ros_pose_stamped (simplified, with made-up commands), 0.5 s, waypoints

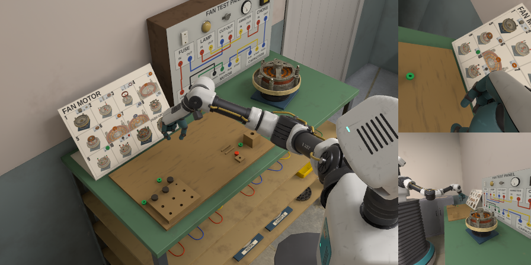R 500 -577 124, 2 0 -100, 99 13 2, 17, tips 15 24 124, 15 67 125, 7 44 74, -10 40 66, -21 39 60. Base. Camera 254 463 1098, 11 -73 -67, -99 -11 -4
pose: {position: {x: 0.4996, y: -0.5768, z: 0.1242}, orientation: {x: 0.658, y: 0.753, z: 0.007, w: 0.009}}
gripper: {position: 0.0169}
thumb: {thumb_x: 0.0154, thumb_y: 0.0237, thumb_z: 0.1240}
index: {index_x: 0.0154, index_y: 0.0674, index_z: 0.1250}
middle: {middle_x: 0.0066, middle_y: 0.0438, middle_z: 0.0741}
ring: {ring_x: -0.0102, ring_y: 0.0400, ring_z: 0.0657}
little: {little_x: -0.0213, little_y: 0.0387, little_z: 0.0595}
base: {forward: 0.0000, left: 0.0000, turn_left: 0.000}

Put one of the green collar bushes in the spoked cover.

pose: {position: {x: 0.5456, y: -0.4590, z: 0.0598}, orientation: {x: 0.505, y: 0.863, z: 0.022, w: 0.012}}
gripper: {position: 0.0157}
thumb: {thumb_x: 0.0147, thumb_y: 0.0253, thumb_z: 0.1239}
index: {index_x: 0.0151, index_y: 0.0684, index_z: 0.1253}
middle: {middle_x: 0.0066, middle_y: 0.0439, middle_z: 0.0732}
ring: {ring_x: -0.0099, ring_y: 0.0404, ring_z: 0.0658}
little: {little_x: -0.0212, little_y: 0.0394, little_z: 0.0597}
base: {forward: 0.0000, left: 0.0001, turn_left: 0.000}
